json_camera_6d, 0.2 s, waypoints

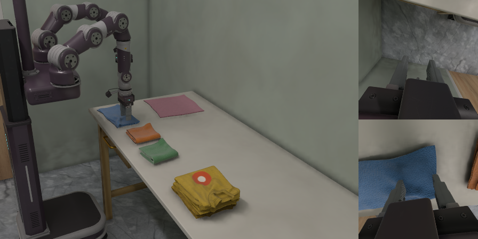R -283 -20 1991, -3 91 42, 51 38 -77, 57. L -338 -282 2318, -4 91 41, -86 18 -48, 39. Base. Camera 1648, 3 -91 -42
{"right": {"position": [-0.283, -0.020, 1.991], "rotation": [0.859, -0.190, 0.475, 0.511, 0.376, -0.773], "gripper": 0.057}, "left": {"position": [-0.338, -0.282, 2.318], "rotation": [0.510, 0.373, -0.775, -0.860, 0.184, -0.477], "gripper": 0.039}, "base": [0.000, 0.000, 0.000]}

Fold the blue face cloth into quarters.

{"right": {"position": [-0.282, -0.008, 1.995], "rotation": [0.855, -0.200, 0.478, 0.517, 0.382, -0.766], "gripper": 0.057}, "left": {"position": [-0.339, -0.282, 2.317], "rotation": [0.510, 0.373, -0.775, -0.860, 0.184, -0.477], "gripper": 0.039}, "base": [0.000, 0.000, 0.000]}
